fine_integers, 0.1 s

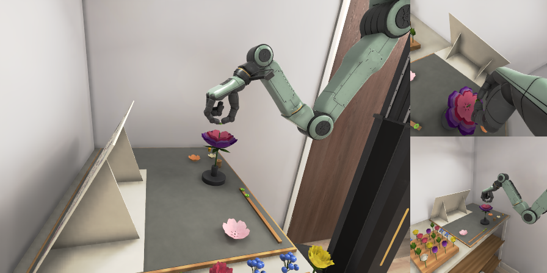R 599 168 225, 0 0 -100, 93 38 0, 0, tips 22 41 129, 25 67 131, 8 53 86, -13 48 76. Base. Camera 577 836 391, 9 -95 -31, -99 -13 9
59850,16756,22534,-17507,-26042,43,0,2190,4099,12882,2457,6688,13079,797,5253,8557,-1323,4845,7585,0,0,0

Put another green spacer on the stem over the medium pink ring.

59692,16908,21924,-17522,-26047,43,46,2206,4363,12777,2450,6490,12967,788,5249,8542,-1326,4841,7644,3,0,-1
